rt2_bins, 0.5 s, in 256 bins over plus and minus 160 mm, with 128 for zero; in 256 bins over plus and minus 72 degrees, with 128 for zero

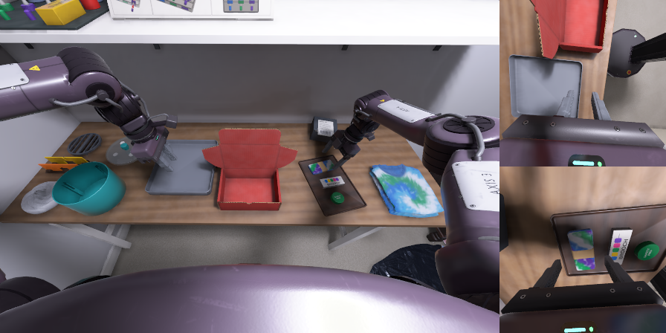R 601 -356 76, -4 25 -97, -97 -24 -2, 83. L 452 250 243, 0 -18 -98, -100 0 1, 33. Base. Head 0 54. Camera 130 2 677, 58 0 -82, 0 -100 0

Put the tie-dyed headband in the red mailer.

0 126 134 121 121 128 133 63 128 128 128 128 128 128 178 128 128 128 128 128
